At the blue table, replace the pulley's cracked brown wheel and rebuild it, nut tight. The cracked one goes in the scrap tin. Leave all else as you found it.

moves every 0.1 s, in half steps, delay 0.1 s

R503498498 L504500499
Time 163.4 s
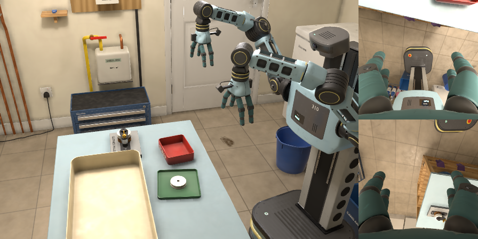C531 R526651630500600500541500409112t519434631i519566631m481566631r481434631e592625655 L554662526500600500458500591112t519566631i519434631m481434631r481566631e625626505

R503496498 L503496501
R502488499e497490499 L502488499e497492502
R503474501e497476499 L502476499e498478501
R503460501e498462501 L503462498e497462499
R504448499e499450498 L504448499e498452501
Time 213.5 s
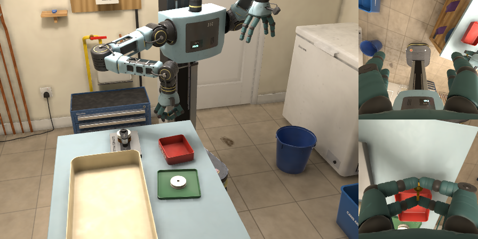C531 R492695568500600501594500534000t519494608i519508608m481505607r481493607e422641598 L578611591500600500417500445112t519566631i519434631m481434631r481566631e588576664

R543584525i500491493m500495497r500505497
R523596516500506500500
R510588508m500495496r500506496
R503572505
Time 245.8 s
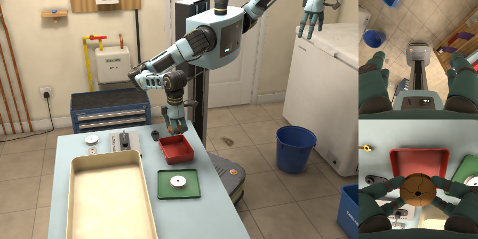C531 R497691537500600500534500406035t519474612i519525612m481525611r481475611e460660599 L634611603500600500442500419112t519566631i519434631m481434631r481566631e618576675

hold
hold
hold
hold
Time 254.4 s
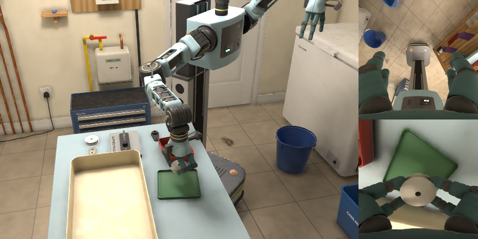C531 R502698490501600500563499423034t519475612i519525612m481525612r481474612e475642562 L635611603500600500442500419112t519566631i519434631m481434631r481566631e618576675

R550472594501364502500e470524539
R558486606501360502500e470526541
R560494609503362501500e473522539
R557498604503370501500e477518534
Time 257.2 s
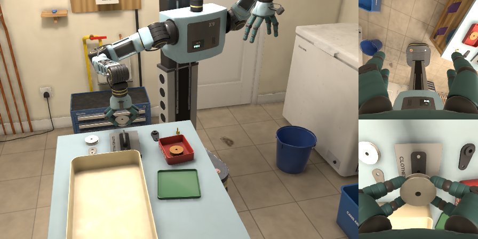C531 R444691552500600500598500521034t519475612i519525612m481525612r481474612e412648621 L582612591500600501418500443112t519566631i519434631m481434631r481566631e589576665

R494498506500500500500
hold
hold
hold
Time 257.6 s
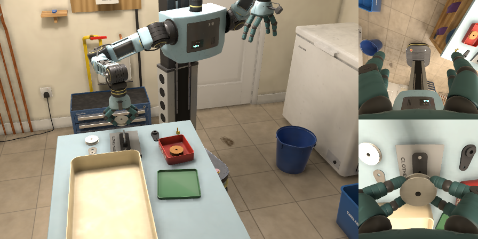C531 R443691553500600500598500521034t519475612i519525612m481525612r481474612e412648622 L581611592500600500418500443112t519566631i519434631m481434631r481566631e589576665

hold
hold
R503512501
R508528497
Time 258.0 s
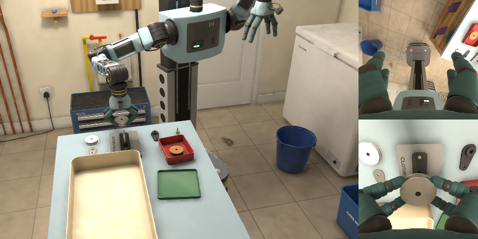C531 R443691552500600500598500521034t519475612i519525612m481525612r481474612e412648621 L581611592500600500418500443112t519566631i519434631m481434631r481566631e589576665

R508540497
R504542499
R502530503
hold
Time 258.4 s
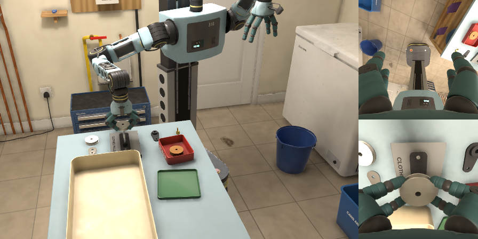C531 R444697551500600500598500521034t519475612i519525612m481525612r481474612e413648621 L581611592500600500418500443112t519566631i519434631m481434631r481566631e589576665

hold
hold
R501498502
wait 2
R501498502499500498500
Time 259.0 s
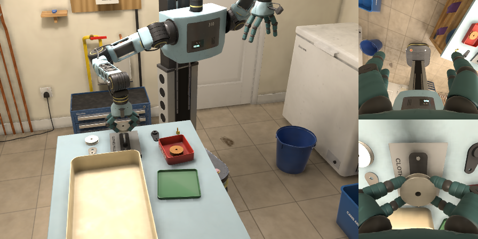C531 R444699552500600500598500521034t519475612i519525612m481525612r481474612e413649621 L581611592500600500418500443112t519566631i519434631m481434631r481566631e589576665

R501500502
R501504502
R501508502
R501510502
R501512502
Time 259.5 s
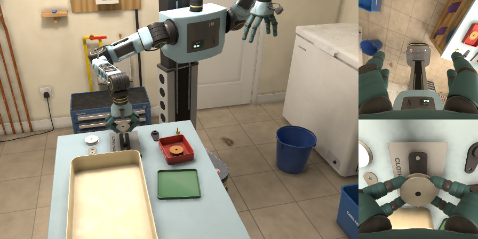C531 R444700551500600500598500521034t519475612i519525612m481525612r481474612e413649621 L581611592500600500418500443112t519566631i519434631m481434631r481566631e589576665

R501512502
R499512503
R499512503
R499512503
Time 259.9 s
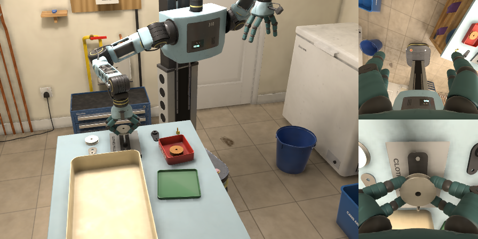C531 R444702551500600500598500521034t519475612i519525612m481525612r481474612e413649621 L581611592500600500418500443112t519566631i519434631m481434631r481566631e589576665

R499512503e506514498
R501512502e507518500
R501512502
R502512503
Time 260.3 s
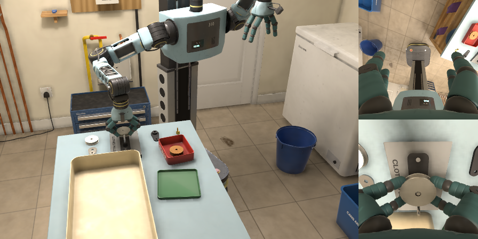C531 R444704551500600500598500521034t519475612i519525612m481525612r481475612e413651622 L581611592500600500418500443112t519566631i519434631m481434631r481566631e589576665

R499514503
R499514503
R499512503
R501512502
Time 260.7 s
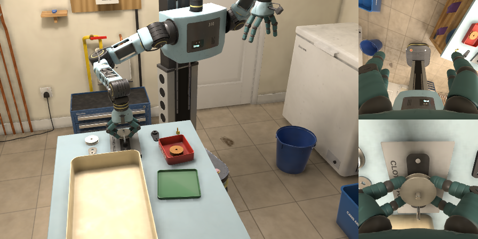C531 R444706551500600500598500521034t519475612i519525612m481525612r481475612e414652622 L581611592500600500418500443112t519566631i519434631m481434631r481566631e589576665

R501512502
R501512502
R501512502
R501512502
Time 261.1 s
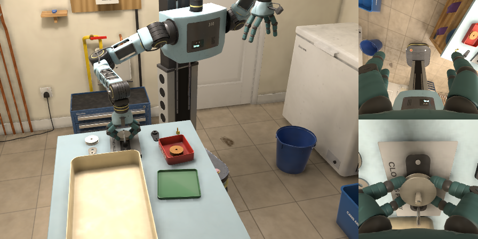C531 R444709551500600500598500521034t519475612i519525612m481525612r481475612e414652622 L581611592500600500418500443112t519566631i519434631m481434631r481566631e589576665

R501512502
R499512503
hold
hold
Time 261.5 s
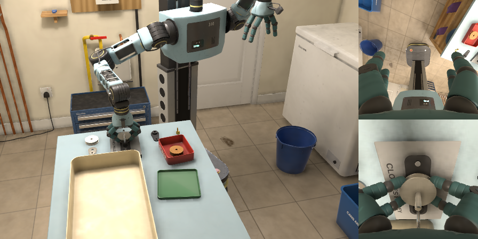C531 R444711551500600500598500521034t519475612i519525612m481525612r481475612e414652622 L581611592500600500418500443112t519566631i519434631m481434631r481566631e589576665

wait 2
Rt500503499i500494498m500493497r500506498
R501496502t500501500i500501500m500500499r500501500
Rt500499501i500502502m500502502r500498502
R501492502t500496504i500505505m500505505r500495505
R502478503t500492506i500507506m500508507r500492506
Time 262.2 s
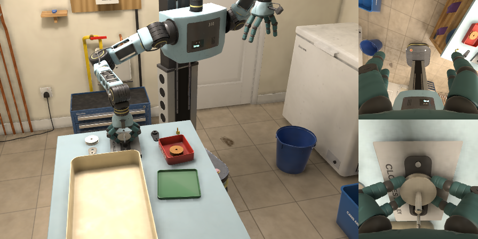C531 R444711551500600500598500521037t519474612i519527613m481527613r481473613e414652622 L581611592500600500418500443112t519566631i519434631m481434631r481566631e589576665

R501460504t500491506i500508505m500509506r500491505
R501448504t500494503i500505502m500505502r500495502
R499442503t500498500r500498500
R501442502
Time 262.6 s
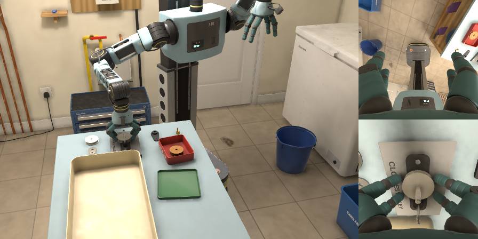C531 R444707551500600500598500521053t519465619i519534618m481535619r481465619e414652622 L581611592500600500418500443112t519566631i519434631m481434631r481566631e589576665

R498442501t500507494i500493494m500493494r500507494
R487446494
R470454487t500506495m500494495r500506495
R440470468500498500500t500504496i500496496m500496496r500504496
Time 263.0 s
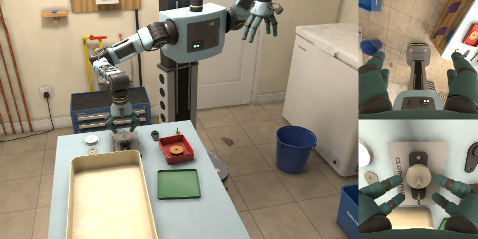C531 R444698551500600499598500521044t519470614i519530615m481531615r481470615e414651622 L581611592500600500418500443112t519566631i519434631m481434631r481566631e589576665

R412484450t500501499i500499499m500499499r500501499
R390494438t500503499i500496498m500496498r500504498
R379500433t500501500i500499499m500499499r500501499e504466459
R387516438499498503500t500504498i500495498m500495498r500505498e506464458
